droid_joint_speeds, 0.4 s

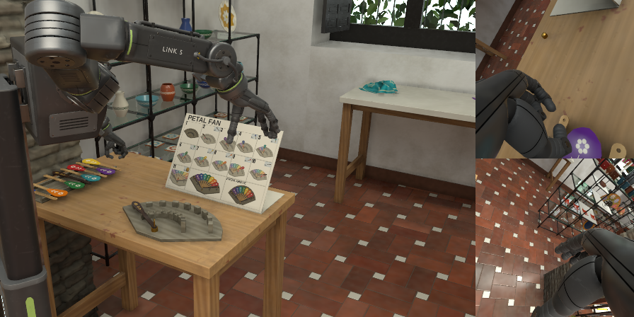R joints 45 131 -49 128 111 -39 6, 336 -449 1300, 0 0 -100, 100 0 0, 81, tips 13 -10 103, 18 89 104, 3 90 105, -11 90 102, -24 88 86. L joints 58 83 -114 82 119 -8 -29, 348 531 914, -17 0 -98, -98 6 17, 9, tips 14 -24 91, 15 -55 92, 5 -36 63, -8 -34 56, -18 -33 50. Torso joints 929. Base. Camera -235 -1300 1639, 50 79 -36, 85 -53 2

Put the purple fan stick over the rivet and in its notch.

[0.01, 0.00, 0.00, 0.00, 0.01, -0.01, 0.00, 0.00, 0.000, 0.000, 0.000, 0.000, 0.000, 0.000, 0.000, 0.000, 0.000, 0.000, 0.000, 0.000, 0.000, 0.000, 0.000, -1.06, -0.04, 0.69, -0.18, 0.00, 0.64, 0.63, 0.88, 0.000, 0.000, 0.000, 0.000, 0.000, 0.000, 0.000, 0.000, 0.000, 0.000, 0.000, 0.000, 0.000, 0.000, 0.000, -0.002, 0.000, 0.000, 0.000]
